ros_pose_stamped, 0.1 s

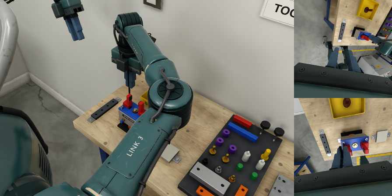R 511 67 170, -2 0 -100, 6 -100 0, 4. L 491 287 268, -9 -43 -90, 1 -90 43, 25. Base. Camera 57 -368 707, 56 45 -69, 64 -77 2
right_pose: {position: {x: 0.5108, y: 0.0672, z: 0.1704}, orientation: {x: 0.999, y: 0.032, z: -0.009, w: 0.001}}
right_gripper: {position: 0.0043}
left_pose: {position: {x: 0.4915, y: 0.2870, z: 0.2683}, orientation: {x: 0.974, y: -0.006, z: -0.046, w: 0.221}}
left_gripper: {position: 0.0247}
base: {forward: 0.0000, left: 0.0000, turn_left: 0.000}

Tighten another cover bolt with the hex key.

right_pose: {position: {x: 0.5101, y: 0.0694, z: 0.1664}, orientation: {x: 0.984, y: 0.175, z: -0.008, w: 0.002}}
right_gripper: {position: 0.0004}
left_pose: {position: {x: 0.4915, y: 0.2871, z: 0.2683}, orientation: {x: 0.974, y: -0.006, z: -0.046, w: 0.220}}
base: {forward: -0.0002, left: 0.0000, turn_left: 0.000}
